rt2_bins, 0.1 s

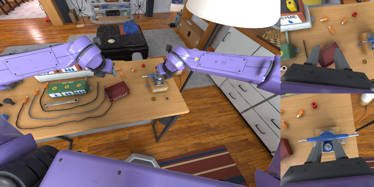R 580 -5 95, 45 20 -87, 40 -92 -1, 38. L 499 253 144, 50 0 -86, 0 -100 0, 45. Base. Head 10 54. Camera 142 43 515, 57 8 -82, 17 -99 2

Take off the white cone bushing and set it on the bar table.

0 128 128 128 128 128 128 153 128 128 128 128 128 128 133 128 128 128 128 128
